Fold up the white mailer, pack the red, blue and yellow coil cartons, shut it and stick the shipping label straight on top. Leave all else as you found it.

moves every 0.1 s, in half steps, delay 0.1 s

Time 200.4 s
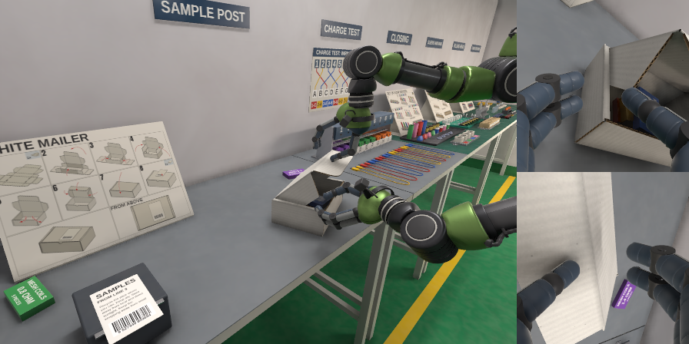C521 R548553437452584526426445540039t500471645i512528647m488528647e648505427 L542577401429534561542451576032t500525645i512476646m488475647e634510327

L421526525484570430500
L420524537485568436500
L440514532490552454500
L468502521495532473500
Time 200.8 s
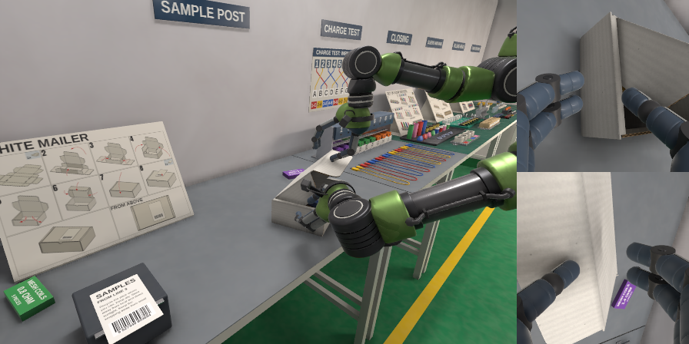C521 R548553437452584526426446540039t500471645i512528647m488528647e648505427 L530582405472558576548440564032t500525645i512476646m488475647e611511335

L492498509
L504496503
hold
hold
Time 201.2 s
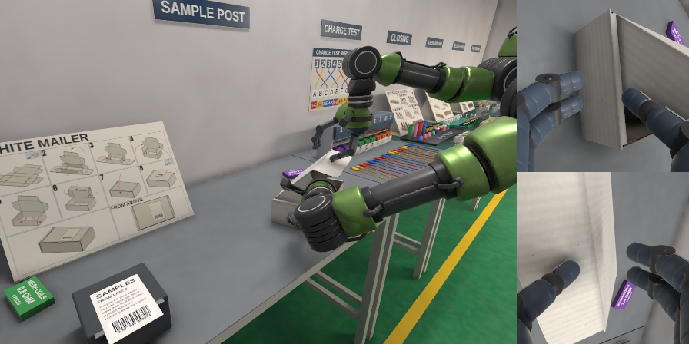C521 R548553437452584526426445540039t500471645i512528647m488528647e648505427 L528582406484561578549437560032t500525645i512476646m488475647e597508338

hold
R502502502 L509512506500498500500
R503504505500498500500 L517524509500496500500
R505504505 L519532509
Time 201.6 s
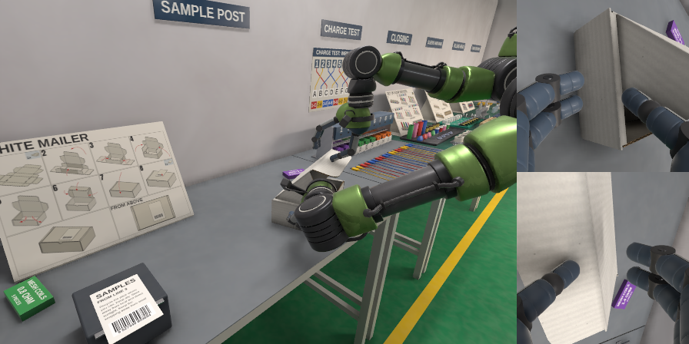C521 R548553437452584526426446540039t500471645i512528647m488528647e648505427 L529583407484561577549437560032t500525645i512476646m488475647e597508338

R507504505500498500500 L515530507
R505514505498498498500 L507526505
R506524503497500493500t500499501 L505524505
R502532502495500491500
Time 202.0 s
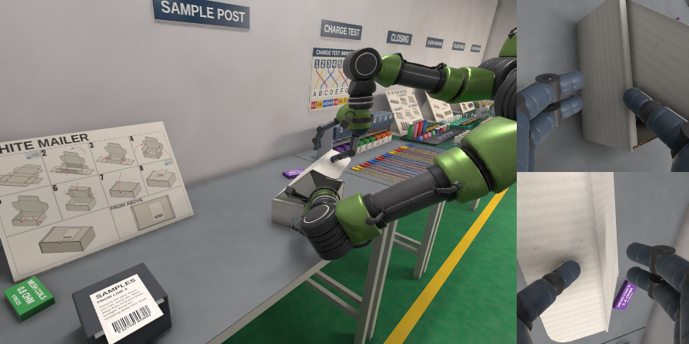C521 R549555438452584525425446539038t500472645i512528647m488528647e648506427 L530587407483561578548436560034t500526645i512476646m488475647e595508339

R500534502494500489500t500498501
R495536503492500488500 L505514505
R493536505492500486500t500498500 Lt500496500
R493538507492500486500 Lt500495500
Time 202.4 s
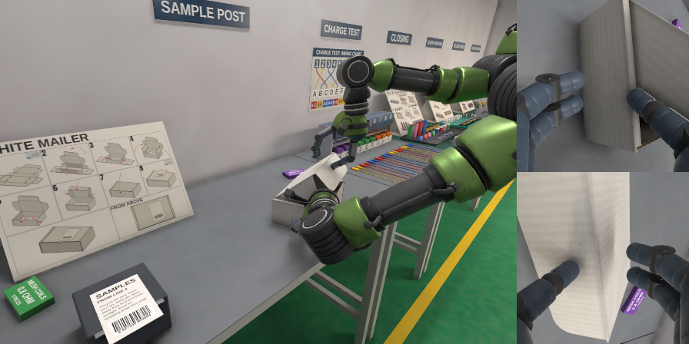C521 R549560437458588522422453541040t500471646i512528647m488528647e645504428 L530588407483559579548435559036t500529645i512476646m488475647e592507340

R493536507494500489500 Lt500494500
R495536507494500489500 Lt500493500
R497536506495500491500t500501500
R501538504t500503500 Lt500492500
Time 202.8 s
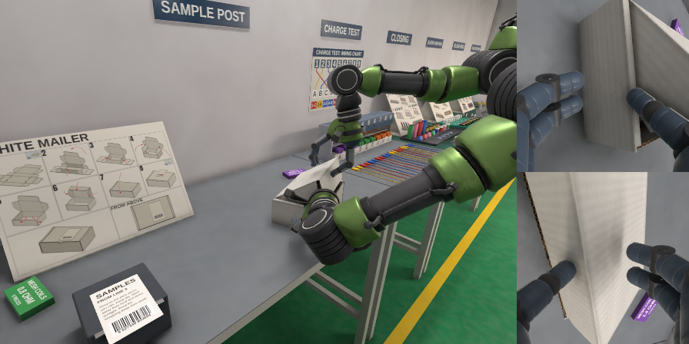C521 R548566438465592518418461543043t500468646i512528647m488528647e638501429 L530588407483559579548435559036t500529646i512476646m488475647e591506340

R504538503 Lt500492500
R506538501501500504500t500505500 Lt500491499
R506536499504500511500t500506500 Lt500491499
R510536500507500517500 Lt500490499
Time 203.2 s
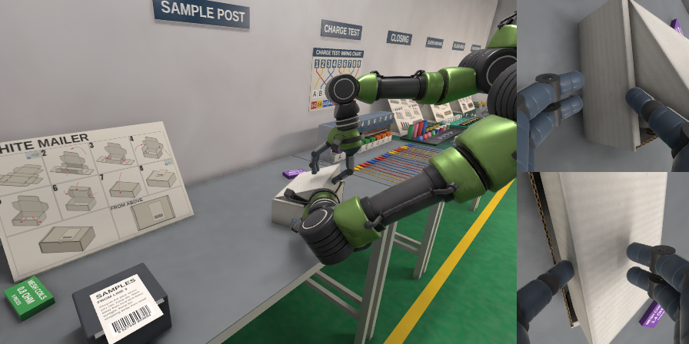C521 R549572437466592518418461543043t500468646i512528647m488528647e639502429 L530588407483559579548435559035t500528646i512476646m488475647e591506340

R511534498510500522500t500507500
R513534498512500524500
R511532498512500522500t500507499 Lt500490498
R508522499509500518500 Lt500489498
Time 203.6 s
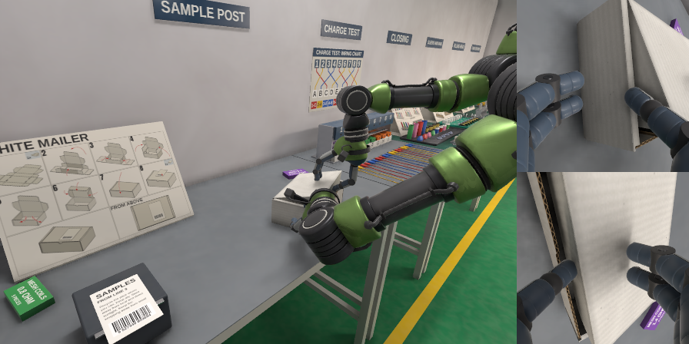C521 R551577436457588522423452541040t500470646i512528647m488528647e645504428 L530587407483559579548435559035t500528646i512476646m488475647e591507340

hold
R499506504 Lt500489498
R497502506502500502500
Lt500488497
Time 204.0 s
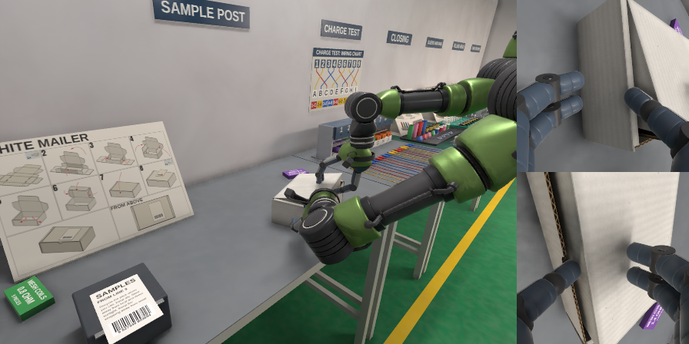C521 R552579436452584524425446539038t500473645i512528647m488528647e650506427 L530587407483559579548435559034t500527646i512476646m488475647e591507340

R495500505
R497500504500500500500t500493500i500508500m500508500
R500500502497500495500t500482500i500516500m500516500
R504500501495500491500t500480500m500515500 Lt500488497
R506502499492500486500t500485500
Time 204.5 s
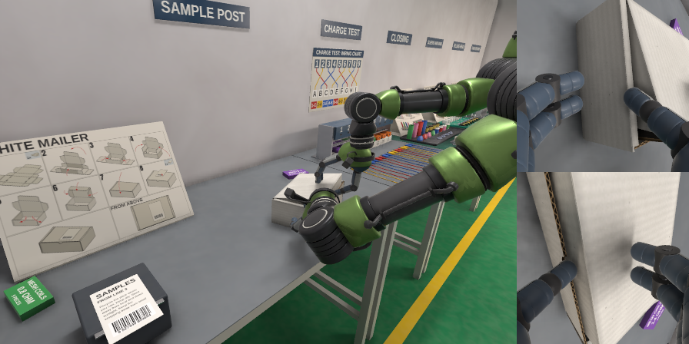C521 R552579436454585524425448540058t500462646i512538647m488537647e649506427 L530587407483559579548435559034t500527646i512476646m488475647e592507340

R509502495493500484500t500495500 Lt500488497
R511502496493500484500t500501500
R511504496492500486500 Lt500487497
R513510494492500486500
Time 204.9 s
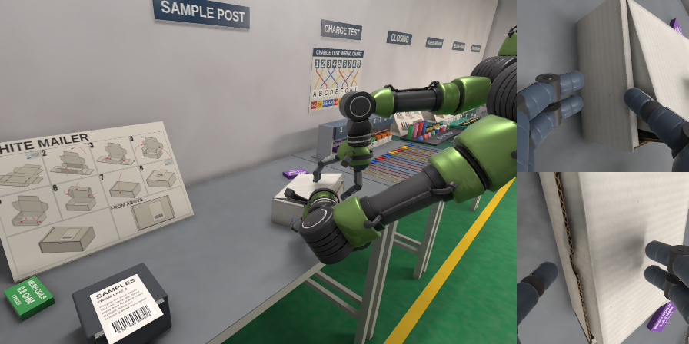C521 R554579435461590521421456542072t500454645i512544647m488543647e646505428 L530587408483559579548435559034t500527645i512476646m488475647e591507340

R513516494494500489500
R513522494495500491500 Lt500486498
R511524496
R509528497
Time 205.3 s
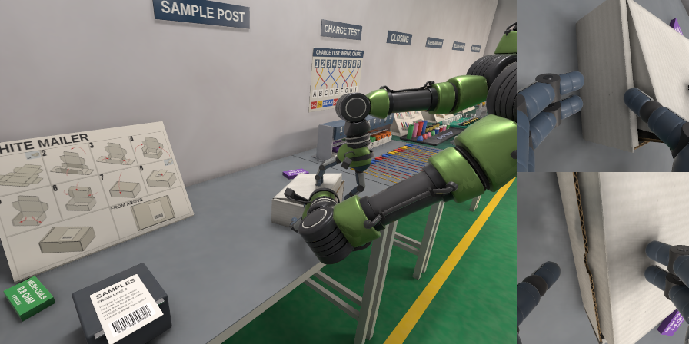C521 R556582434466592518418462543072t500455645i512544647m488544647e644504428 L530587408483559579548435559034t500527645i512476646m488475647e592507340

R509532497498500498500
R507532497 Lt500486497
R506528499
hold
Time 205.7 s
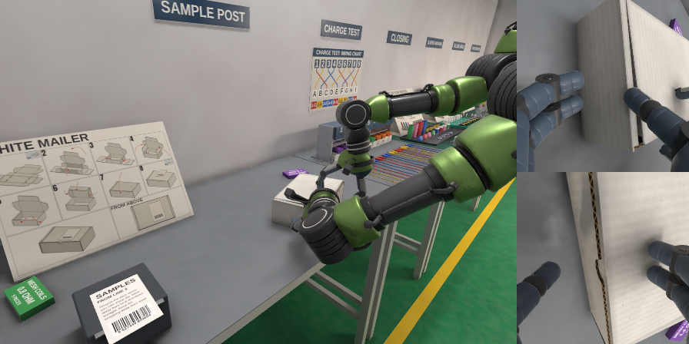C521 R557587433467593517418463543074t500455645i512545647m488546647e643503428 L530587407483559579548435559034t500527646i512476646m488475647e592507340

Ri500498500m500498500 Lt500485497
Rm500497500
Lt500485496
Ri500496500m500496500
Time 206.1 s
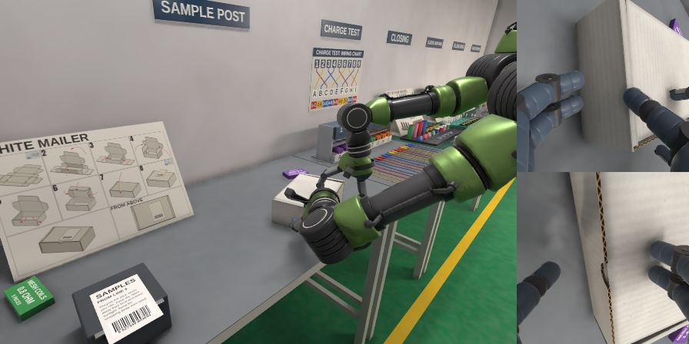C521 R557587433466592517418462543075t500455645i512546646m488547646e644504428 L530587407483559579548435559033t500526646i512476646m488475647e591506340

R500502502t500504500i500494500m500494500 L503512505
R500486502500500500500t500512500i500487500m500487500 L502492500
R502462500503500505500t500512500 L499466494
R509436497509500518500t500512500i500488500m500488500 L490426478
R515414495517498531500t500505500i500490500m500490500 L480390466495502507500t500498499
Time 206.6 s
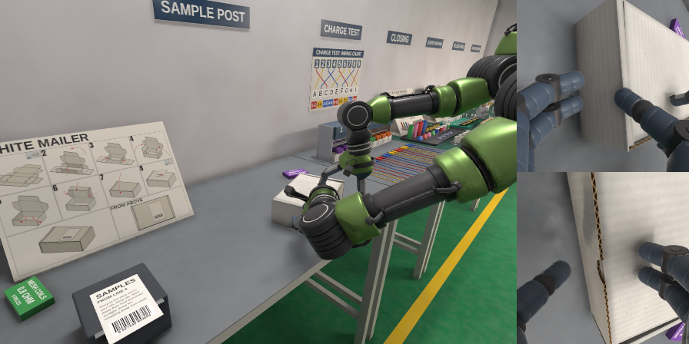C521 R557583434464591519419459542051t500467646i512535646m488535646e647505427 L529584407484561578548436560021t500513643i512476646m488475647e598509338

R526402505525492545500t500504500i500495500m500495500 L461376471485508526500t500509502
R532398524531482552500i500495500m500495500 L443382488473514548500t500512503
R541408564533462542500t500506499 L432400514461522572500
R551426600534442526500t500501500 L434418531452526589500t500505501
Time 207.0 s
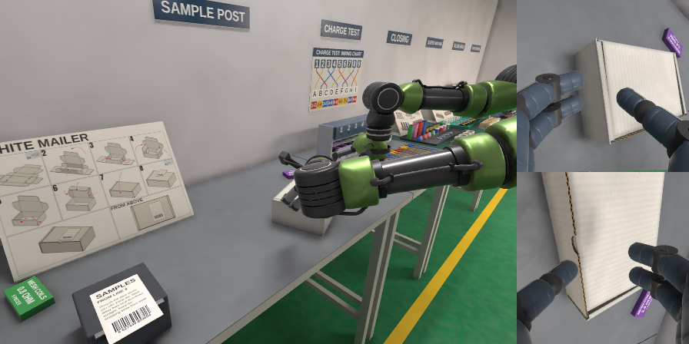C521 R560569435444578526428438532041t500470646i512529646m488529646e662509426 L523567403477565573560450563029t500522645i512476646m488475647e604510336

R574444623535428506500t500505499i500496500m500496500 L451432536446530598500
R598456623538424494500t500499500i500500501m500499500 L470438529441530601500
R624462611537424484500i500501500 L499442516441532601500
R644466594536428478500m500501500 L524444500439534601500
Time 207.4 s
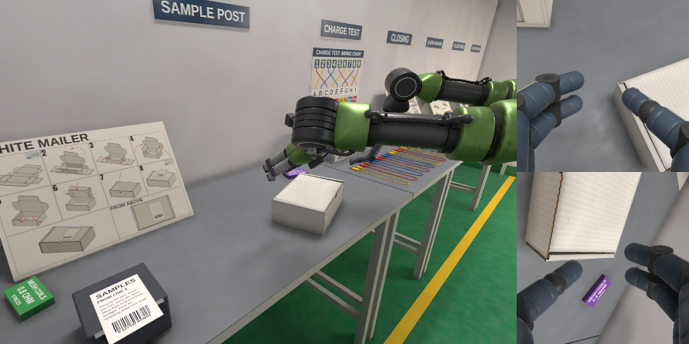C521 R573559455431571514427433486037t500473645i512527647m488527646e683511425 L514555408449565557582516555033t500525645i512476646m488475647e609511337

R655472578533434471500m500501500 L554448481438536599500
R662480561530440467500 L577452465436538596500
R665486545525446462500 L603456443433540590500
R667490532519450459500 L621462422432542583500
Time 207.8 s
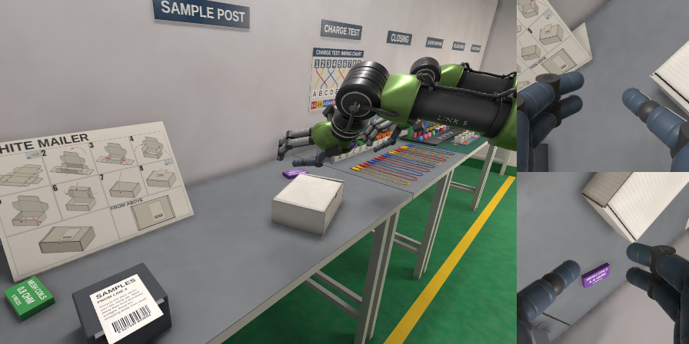C521 R598556466441580503429450450038t500472645i512528646m488527646e696510418 L524547404429550549566571523033t500525645i512476646m488475647e627511330

R668494515514456458500 L634468406433542571500
R660498500509460459500 L634476400439538558500
R619502495506474468500 L597484424457526539500
R568502494 L555492455476514520500
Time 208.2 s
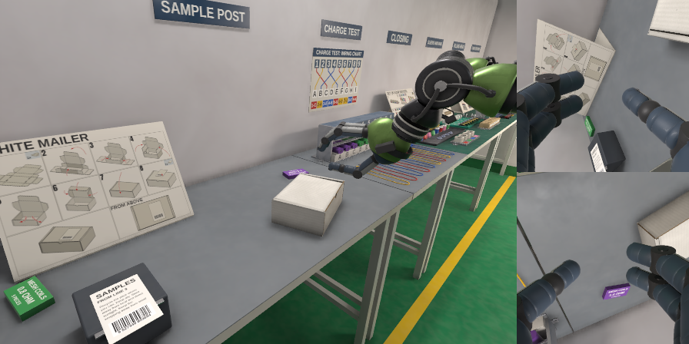C521 R621555468457590497434467433038t500472645i512528646m488527646e704507411 L542542391424541550540591486033t500525645i512476646m488475647e644506316

hold
hold
hold
hold
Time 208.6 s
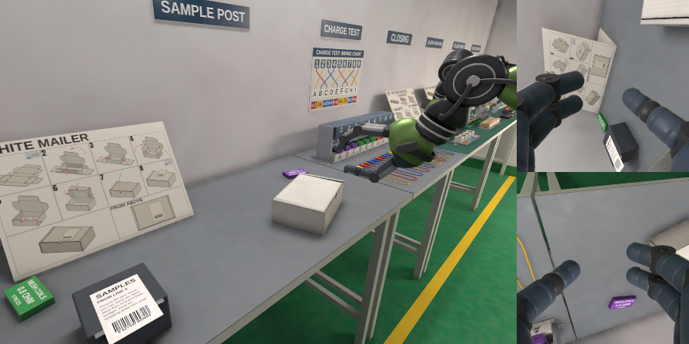C521 R627555467462593497435471430038t500472645i512528646m488527646e707506408 L547542387423540550534592478033t500525645i512476646m488475647e650503309

hold
hold
R502498498 L502500498
hold
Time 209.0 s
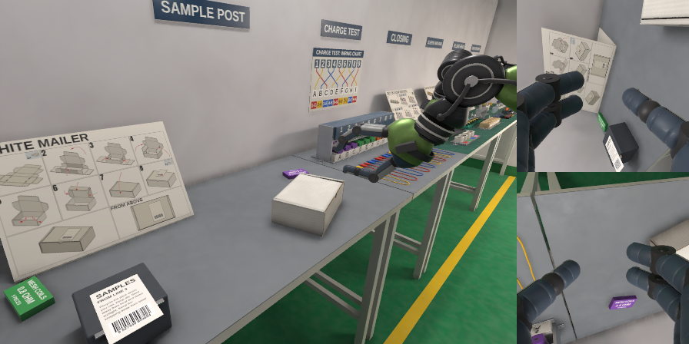C521 R627556467462593497434471430038t500472645i512528646m488527646e707506408 L547542387423540550534591478033t500525645i512476646m488475647e650503309

L500502500
hold
hold
hold
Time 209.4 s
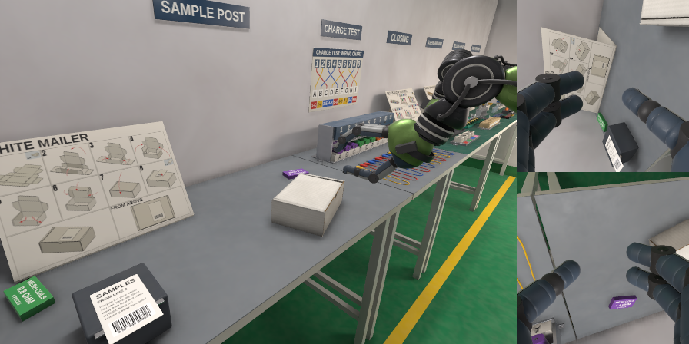C521 R627555467462593497434471430038t500472645i512528646m488527646e707506408 L547542388423540550534591478033t500525645i512476646m488475647e650503309

B501500500
B507503502
R500500498 B520507506
R496500499500498500500 B534512511
B546517515
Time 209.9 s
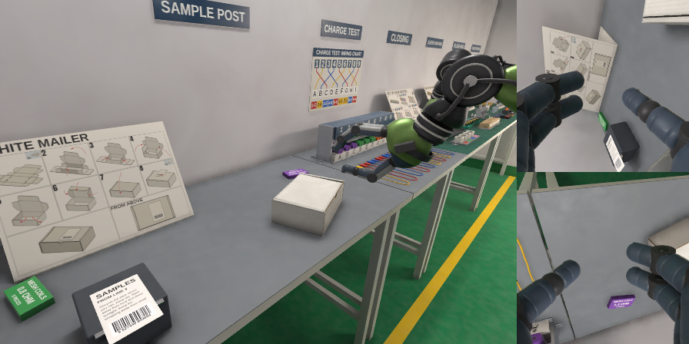C521 R623555468462592497435471429038t500472645i512528646m488527646e699506410 L543541387423540549534592479033t500525645i512476646m488475647e644503311

B553520517
B556521518
B554520518
L507496495500500502500 B548518516
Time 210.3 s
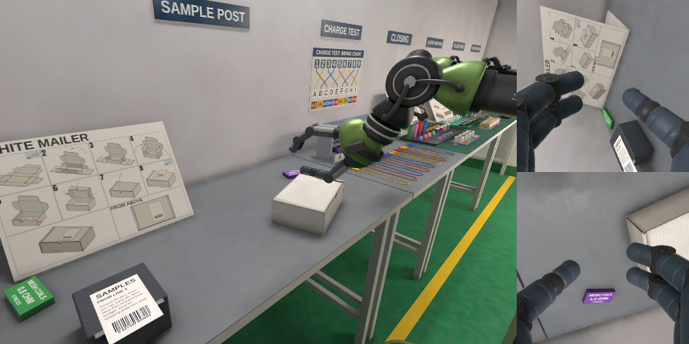C521 R596556471463593494439471426038t500472645i512528646m488527646e679506415 L520542387421541546535591480033t500525645i512476646m488475647e628503314

B537514512
B524509508
B510504504
hold
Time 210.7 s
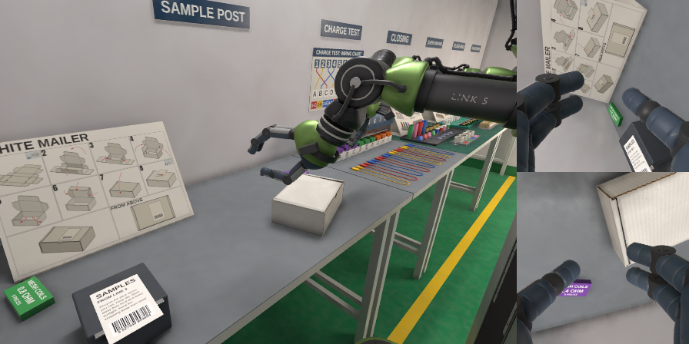C521 R575555471463593493442471424038t500472645i512528646m488527646e662505419 L502542384419540543536591481033t500525645i512476646m488475647e614503315

hold
hold
hold
hold
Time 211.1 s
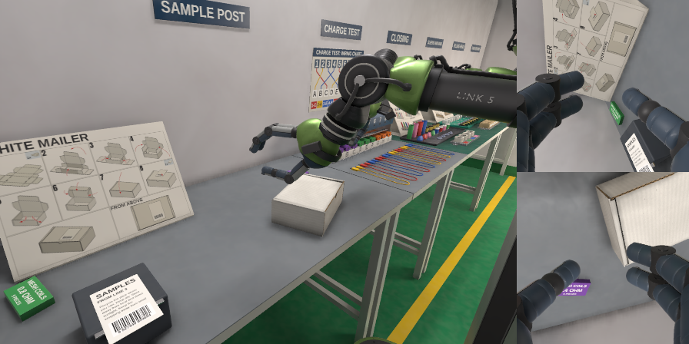C521 R577555471463592493442471424038t500472645i512528646m488527646e661506419 L504542384419540543535592481033t500525645i512476646m488475647e614503315

hold
hold
hold
hold
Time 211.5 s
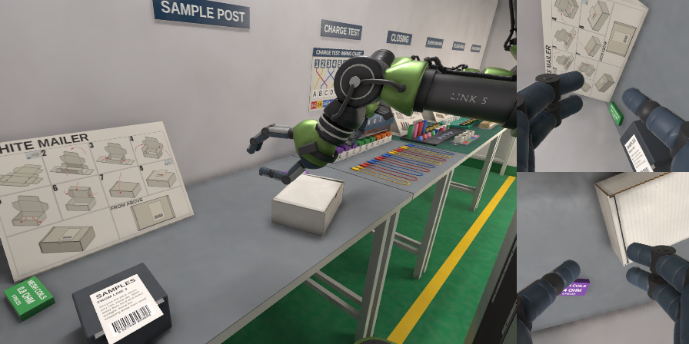C521 R575555471463593493442471424038t500472645i512528646m488527646e660506419 L502542384419540543536592481033t500525645i512476646m488475647e613503316

L449504491496504501500
L394512479491508503500
L351522457487512502500
L345528436484514501500
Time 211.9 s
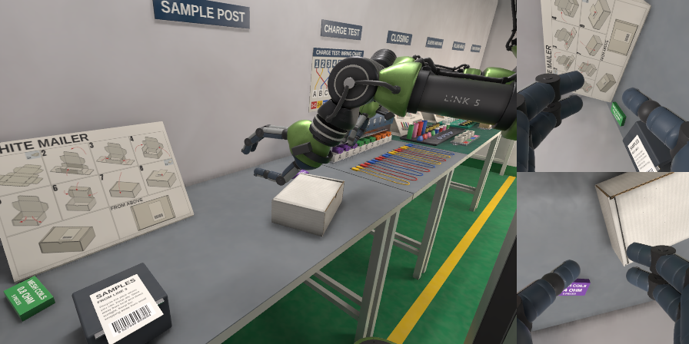C521 R576555471463593493442471424038t500472645i512528646m488527646e661506419 L497543383419540543535592479033t500525645i512476646m488475647e611505321

L358534410484516497500
L374536386485516495500
L398538364487516494500
L421540350487518492500
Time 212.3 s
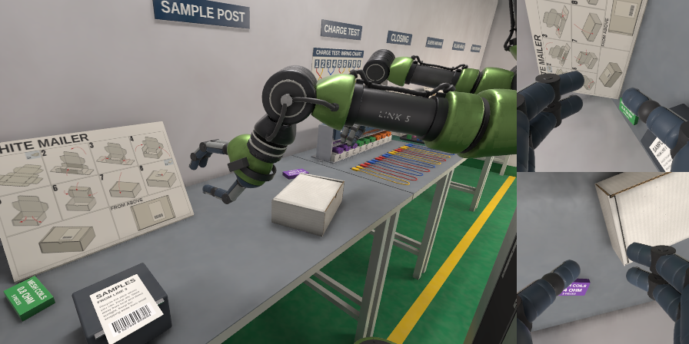C521 R575555471463593493442471424038t500472645i512528646m488527646e661506419 L473548371424544547533589469033t500525645i512476646m488475647e595510335

L447544340490518490500
L472548335494518489500
L501552336498518487500
L527556338502518488500
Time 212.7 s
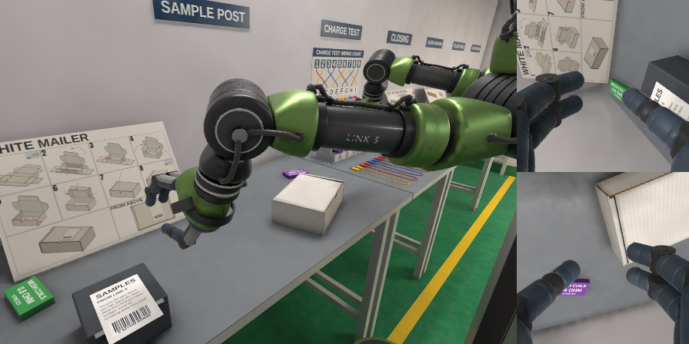C521 R576555471463593493442471424038t500472645i512528646m488527646e661506419 L462556343432551553533586460033t500525645i512476646m488475647e577511336

L555560347506518487500
L573560365510516490500
L563544408508512491500
L539524452
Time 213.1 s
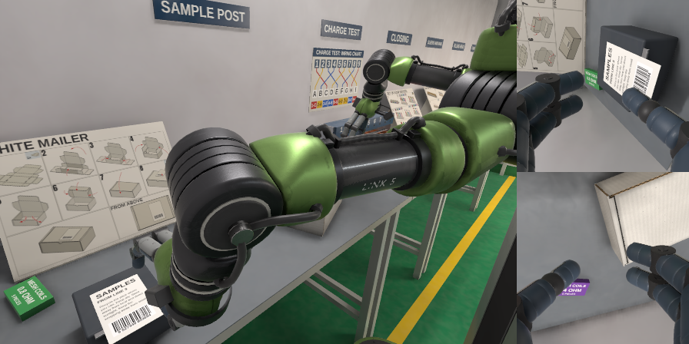C521 R575555471463593493442471424038t500472645i512528646m488527646e661506419 L468565322440553560535585460033t500525645i512476646m488475647e572511333

L517508485
hold
hold
hold
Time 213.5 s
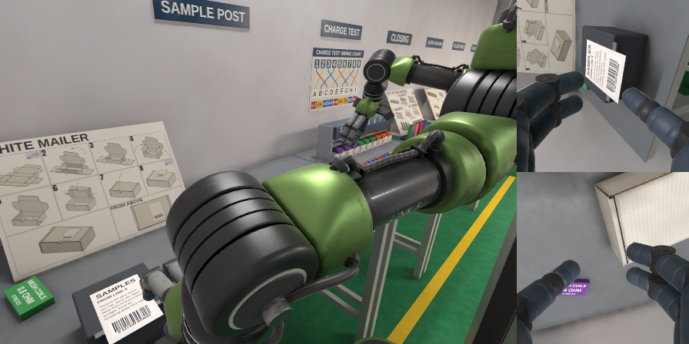C521 R576555471463593493442471424038t500472645i512528646m488527646e661506419 L473568316443553563535585461033t500525645i512476646m488475647e571511331

L502498500
hold
L502496500
hold
hold
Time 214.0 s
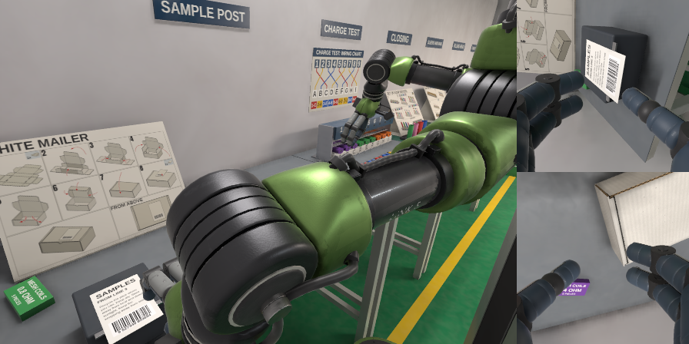C521 R576555471463593493442471424038t500472645i512528646m488527646e661506419 L473568316443553563535585461033t500525645i512476646m488475647e572511332

hold
L484528501507500507500
L467558502514500513500
L452580506519500518500
L449582511519500518500
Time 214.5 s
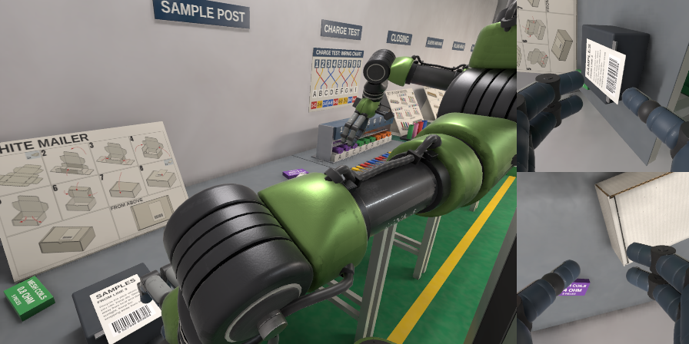C521 R576555471463593493442471424038t500472645i512528646m488527646e661506419 L470573316442548566532588464033t500525645i512476646m488475647e567510329

L454564520516500515500
L458544531512498510500
L462526540509498508500
L466518541
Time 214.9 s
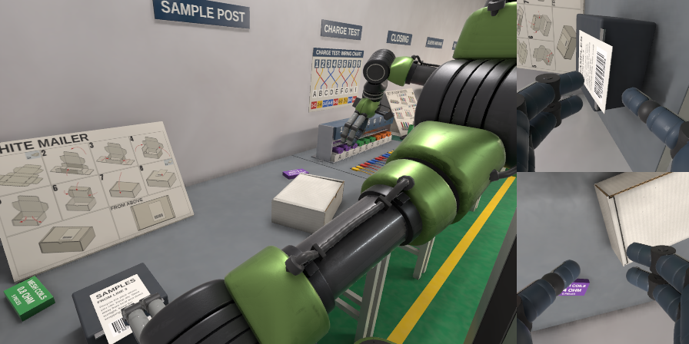C521 R575555471463593493442471424038t500472645i512528646m488527646e661506419 L463582319438537569525593472033t500525645i512476646m488475647e560508325

L476510530503500505500
hold
hold
hold
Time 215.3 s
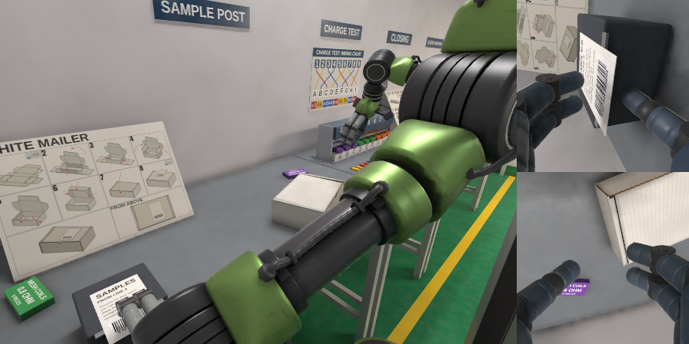C521 R575555471463593493442471424038t500472645i512528646m488527646e661506419 L458585324437534570523594475033t500525645i512476646m488475647e556507324

L502498500
hold
Lt500496500i500505500m500505500
hold
Lt500496500m500505500
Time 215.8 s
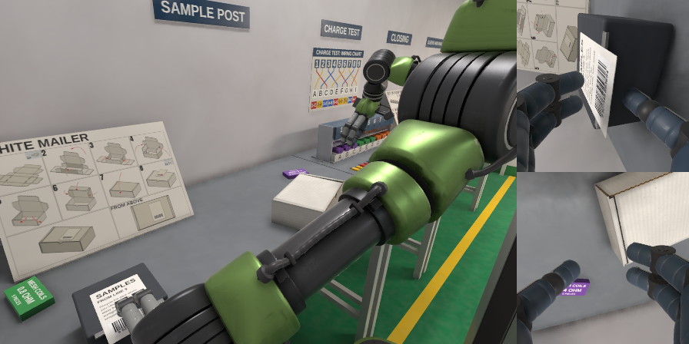C521 R575555471463593493442471424038t500472645i512528646m488527646e661506419 L458585324437534570522594475031t500525645i512477646m488476647e555507324

Lt500496500i500505500m500505500
Lt500496500i500505500m500505500
Lt500496500m500505500
Lt500496500i500505500m500505500
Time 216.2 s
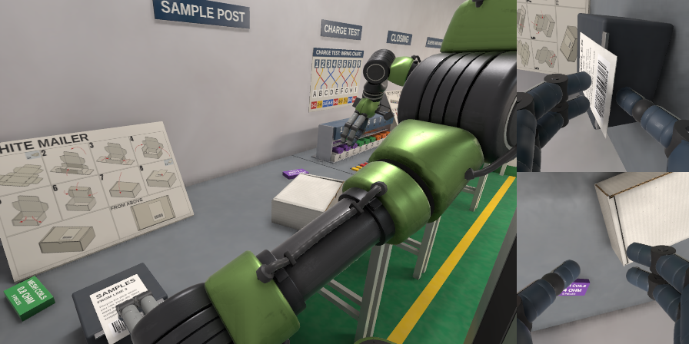C521 R575555471463593493442471424038t500472645i512528646m488527646e661506419 L458585324437534570522594475020t500519645i512483646m488483647e555507324

Lt500496500i500505500m500505500
Lt500496500i500505500m500505500
Lt500496500i500505500m500505500
Lt500496500i500505500m500506500
